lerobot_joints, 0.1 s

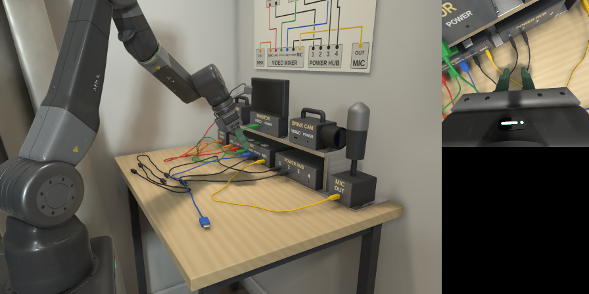R joints -40 35 89 -33 43 75, 579 254 114, 45 -11 -89, -23 -97 0, 25. Torso joints 369. Base. Camera 207 -629 375, 30 91 -27, 95 -32 -3
{"j1.pos": -39.8, "j2.pos": 35.5, "j3.pos": 89.0, "j4.pos": -33.0, "j5.pos": 43.0, "j6.pos": 75.4, "grip.pos": 23, "t1.pos": 369.3, "forward.pos": 0.0, "left.pos": 0.0, "turn_left.pos": 0.0}

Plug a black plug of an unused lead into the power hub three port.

{"j1.pos": -43.6, "j2.pos": 34.5, "j3.pos": 89.7, "j4.pos": -33.5, "j5.pos": 49.2, "j6.pos": 87.5, "grip.pos": 23, "t1.pos": 369.3, "forward.pos": -0.1, "left.pos": 0.0, "turn_left.pos": 0.0}
